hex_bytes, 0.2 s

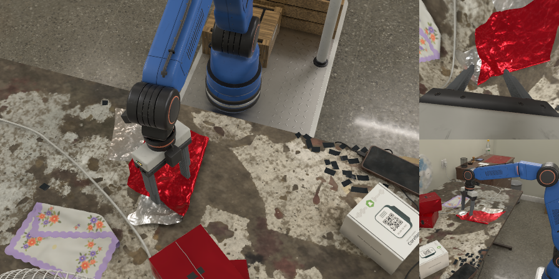R -93 1122 623, 6 99 -10, 69 3 72, 87. Camera 1914, 0 83 56, 100 0 0

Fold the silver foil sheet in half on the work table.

7D074181F82C7B19DE60E
